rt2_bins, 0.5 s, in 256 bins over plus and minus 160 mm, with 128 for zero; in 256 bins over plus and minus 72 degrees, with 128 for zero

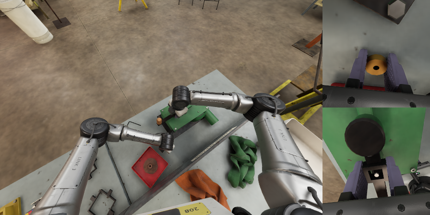R 438 -135 186, 0 0 -100, -92 -39 0, 32. L 289 -51 12, 0 0 -100, -78 -62 0, 30. Base. Camera 220 -11 753, 42 -8 -90, -18 -98 0

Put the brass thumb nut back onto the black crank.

0 127 125 128 128 128 128 255 128 128 128 128 128 128 254 128 128 128
